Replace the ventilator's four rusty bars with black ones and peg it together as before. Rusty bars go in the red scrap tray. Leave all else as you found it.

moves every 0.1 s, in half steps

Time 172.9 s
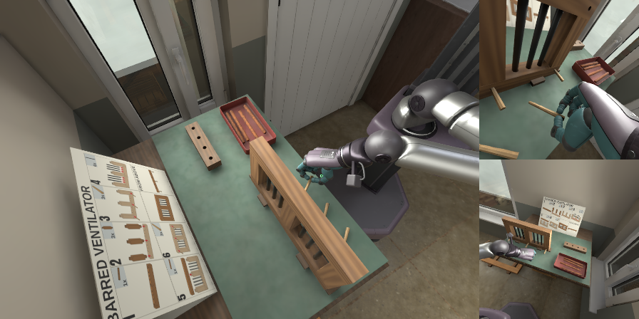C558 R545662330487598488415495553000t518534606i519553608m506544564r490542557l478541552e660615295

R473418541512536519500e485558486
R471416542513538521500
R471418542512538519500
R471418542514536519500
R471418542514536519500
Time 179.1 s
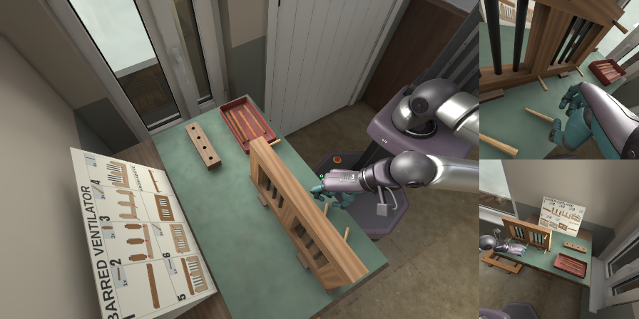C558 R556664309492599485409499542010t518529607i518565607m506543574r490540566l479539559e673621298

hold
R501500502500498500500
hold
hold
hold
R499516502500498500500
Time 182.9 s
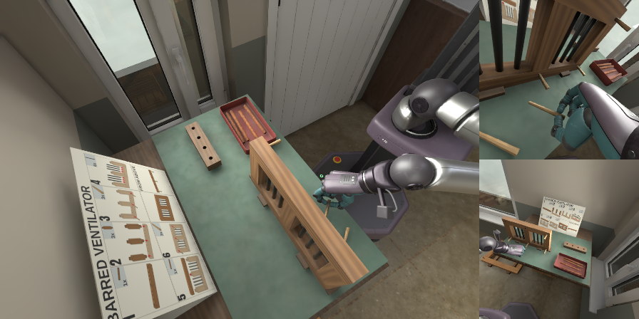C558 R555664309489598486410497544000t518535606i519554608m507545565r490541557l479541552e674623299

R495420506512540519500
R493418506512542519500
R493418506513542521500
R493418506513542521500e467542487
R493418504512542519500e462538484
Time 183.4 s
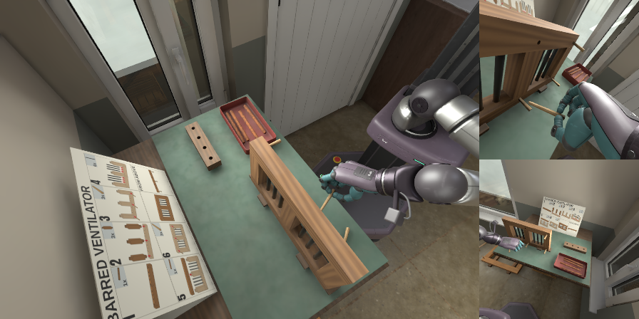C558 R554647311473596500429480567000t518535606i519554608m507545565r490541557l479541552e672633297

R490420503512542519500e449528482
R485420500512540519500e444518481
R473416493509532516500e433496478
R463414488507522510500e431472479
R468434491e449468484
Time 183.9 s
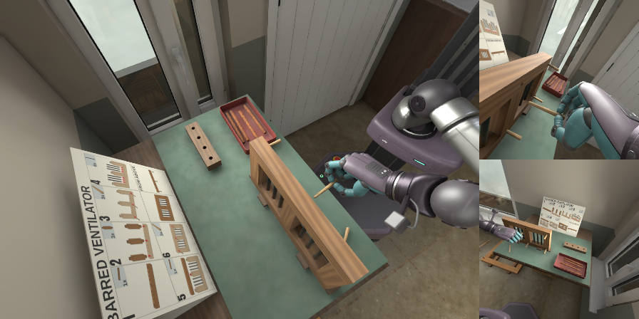C558 R549630310463592516452467581000t518535606i519554608m507545565r490541557l479541552e660635293

R482460495e469480493
Re493494498
hold
hold
hold
R493502498500508500500
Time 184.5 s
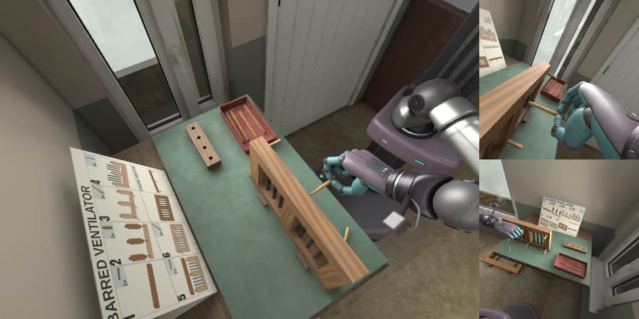C558 R547625309463591517454466582000t518535606i519554608m507545565r490541557l479541552e657632292

R486504494499514498500
R483506492499514498500
R486502494
R489500497
R491498497
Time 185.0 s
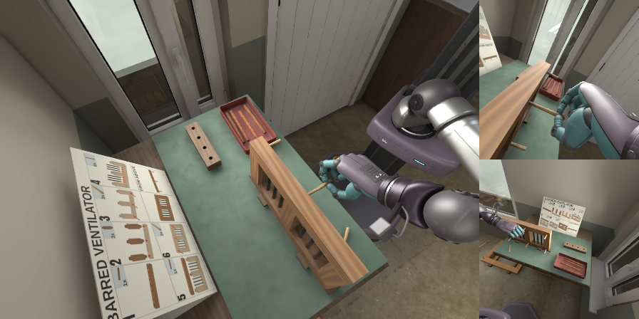C558 R544626307465591520459466585000t518535606i519554608m507545565r490541557l479541552e652632291

hold
hold
hold
hold
R491500498
R484500494
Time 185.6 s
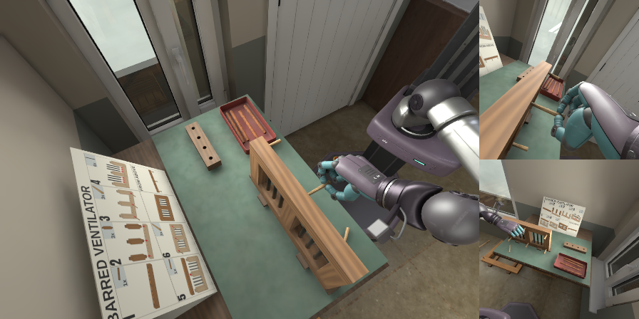C558 R543626307465592520459466585000t518535606i519554608m507545565r490541557l479541552e651631291

R477500492
R476498490
R476498488t501503499i501495497r500501500
R476498490
R483500492
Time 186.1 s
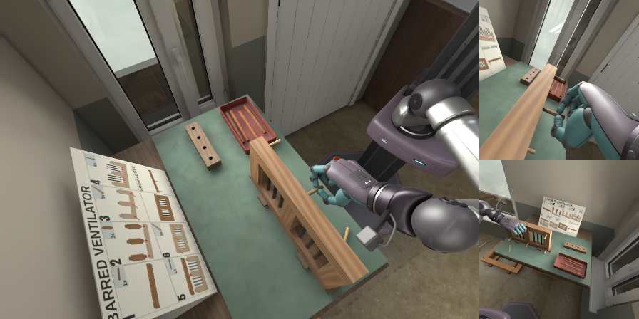C558 R538626304465592520459466585000t518535606i519554608m507545565r490542557l479541552e646630290

R491500498
hold
hold
R499496502t500502499i500497498
Rt500501500i500499499e497506497
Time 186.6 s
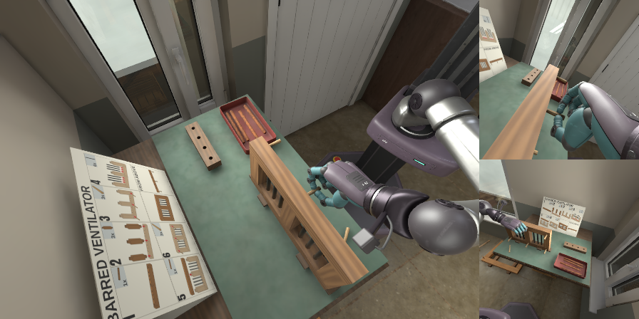C558 R537626303465592520459466585000t518535606i519554608m507545565r490542557l479541552e645630290

Rt500499500i500501500
Rt500497500i500503500
Rt500495500i500505500
Rt500493502i499510500m500499504r500499504l500499503
Rt500497500i499508500m500500506
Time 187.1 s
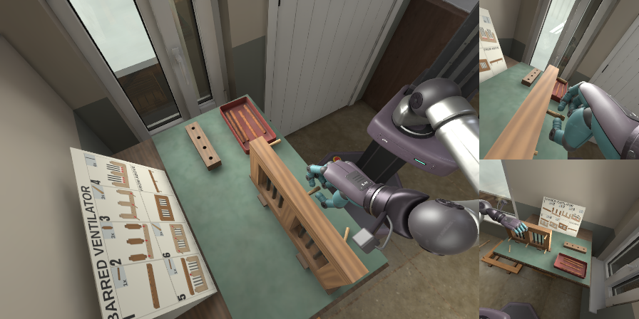C558 R537626303465592520459466585009t518529607i519562608m507544567r490541559l479541554e645630290

Ri499505500m500500506
R516498512m500500505r500500502l500500502
R545498526m500499504r500500502
R567506528499494498500r500500502l500500502
R570524519496484493500r500500502
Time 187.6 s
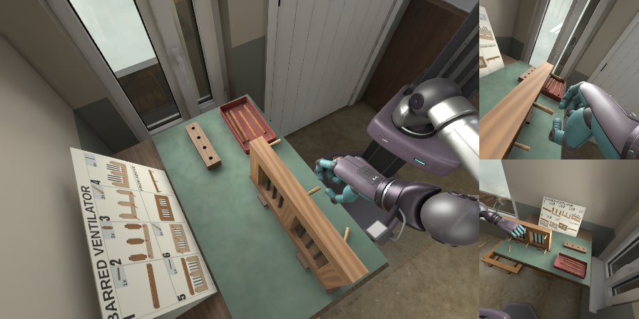C558 R544626306465592519457467584010t518529606i518565608m507543574r490541563l478540557e651631291

R561546501492474488500r500500502l500500502e582514516
R548564486489468484500r500500502
R543574475489464483500
R539576470489462483500r500499501l501499501
R538578468489462483500e568498524
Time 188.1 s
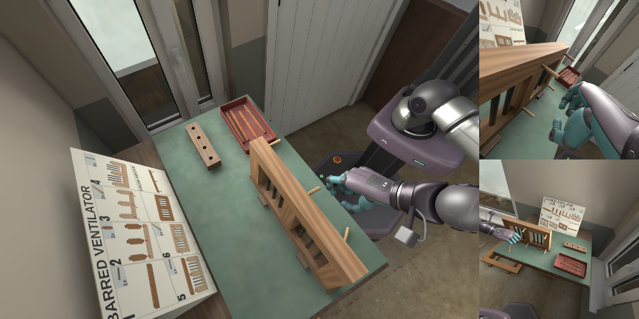C558 R555640302473596504435479573010t518529606i518565608m507543574r490540566l478540559e667633295

R538578468487462483500e561498524
R538578468487462483500e557498525
R538578468487462483500l500500501
R537578468487462483500
R536578466487462483500
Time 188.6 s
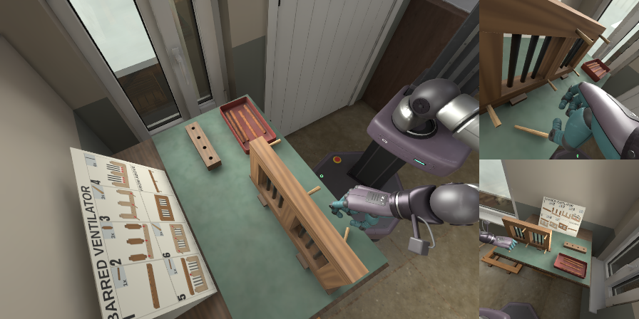C558 R563657294486598489416494553010t518529606i518565608m507543574r490540566l479539560e679631300

R530564474490468486500e530482518
R520540484493480492500e515494510
hold
hold
hold
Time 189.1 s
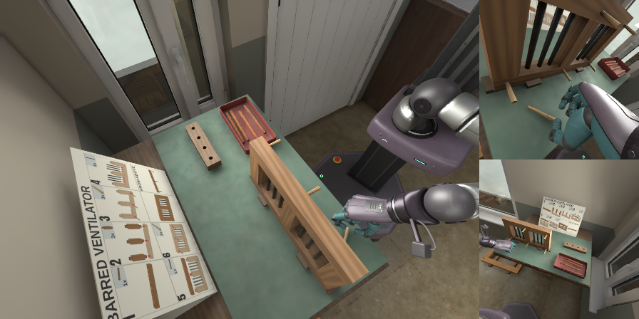C558 R566664290492599485410500543010t518529606i518565608m507543574r490540566l479539560e683629302

hold
R500516506
R500532508500502500500
R502542506
R501538504
R501524502
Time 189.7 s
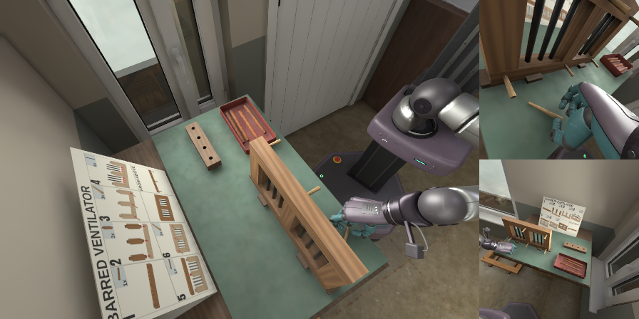C558 R566670291492599485410500544010t518529606i518565608m507543574r490540566l479539560e683632303

hold
hold
hold
hold
Rt499505500i500495500
hold
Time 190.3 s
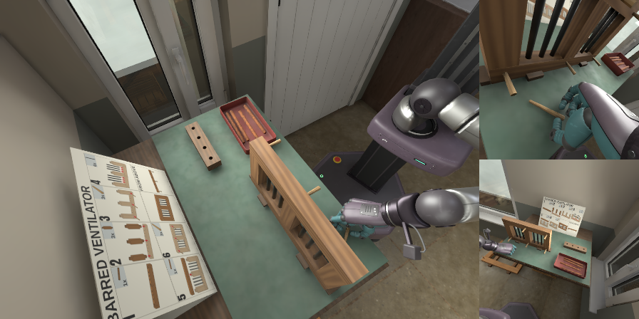C558 R567671291492599485410500544006t517532606i518562608m507543574r490540566l479539560e683632303

Rt500504500i501495500
Rt500502500i500495500
Ri500495500
Rt500497500i500495500
Rt500496500i501495500
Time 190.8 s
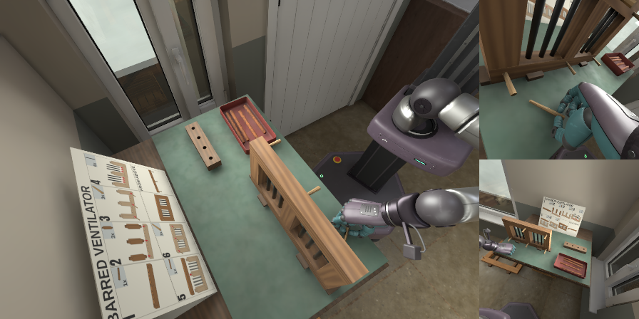C558 R567671291492599485410500544001t517533606i519555608m507543574r490540566l479539560e683632303

Rt500500499i500499499
Rt501504499i501498498m500500498r500501499l500500498
Rt501506499i501498498m500500497r500500497
R501496504m500500497l501500497
R501488502i500496498m500500497r500500497
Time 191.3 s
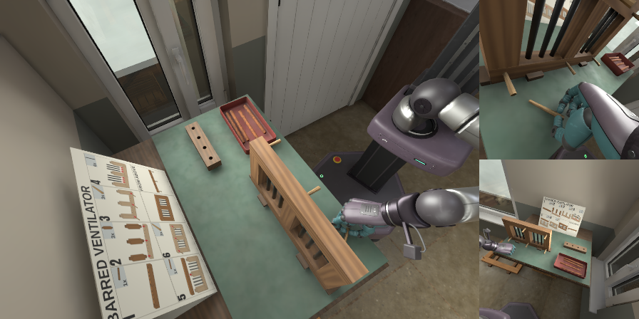C558 R567671291492599485410500544000t518535607i520554608m507543571r490540563l479539557e683632303

R501482502t500504498m500500497r500500497l501501498
R499476502m500500497r500500497l500500498e498494499
R499480502m500500497r500500497l500500498e498496499
Rm500500497l500500498e498500499
R501492502
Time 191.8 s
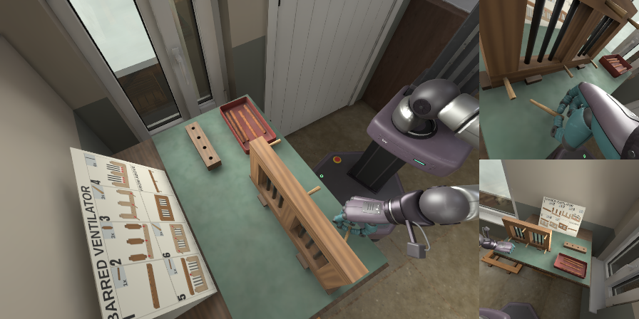C558 R566668291492599485410500544000t518534607i519554608m507543566r490540559l479540554e683631303

Rm500501498r500501498l500501498
hold
hold
R506472492502512508500r499502499
R511446480508526512500
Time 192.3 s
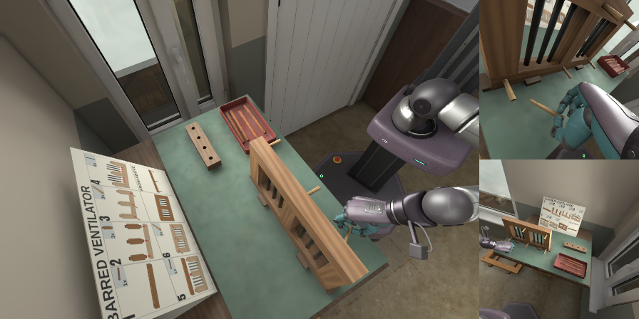C558 R567665290490598486412498547000t518534607i519554608m507544565r490542557l478541552e683631303

R514426469509534518500e498534499
R515420466512538519500e485532492
R513418467512538519500e475526486
R515418466512538519500
R513418467512538519500
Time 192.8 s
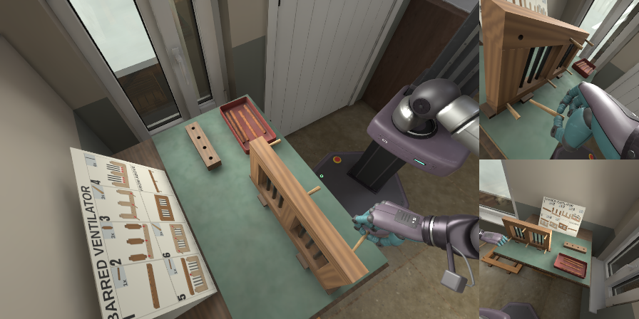C558 R569649283474597499429482568000t518535606i519554608m507544565r490542557l478541552e680637301

R515418466512538519500
R511418467512538519500
R505418467512536519500e437484471
R490416465511530516500e428468469
R475414466507520510500
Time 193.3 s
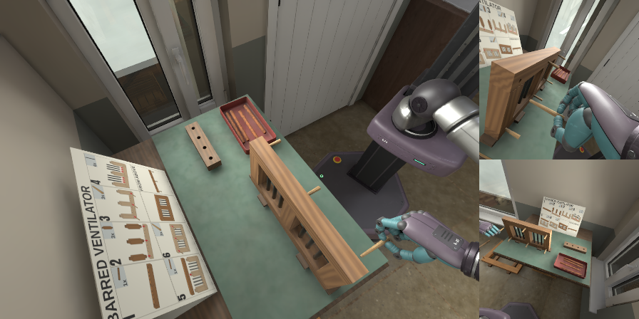C558 R570631276463592515451467581000t518535606i519554608m507544565r490542557l478541552e669634296

R474436476e454436484
R484464488
hold
hold
hold
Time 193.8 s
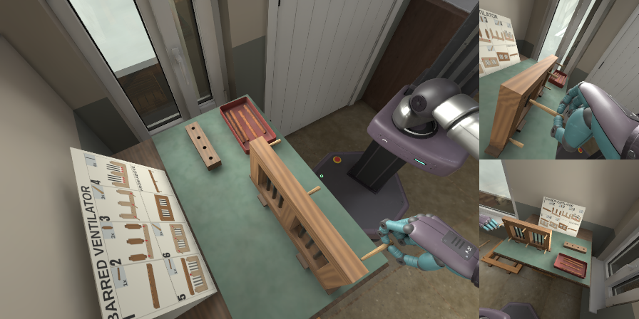C558 R567625273463591517454466582000t518535606i519554608m507544565r490542557l478541552e664626294

R491500505499494498500
R483500505499490498500
R480500502499490498500
R483500499
R487498498
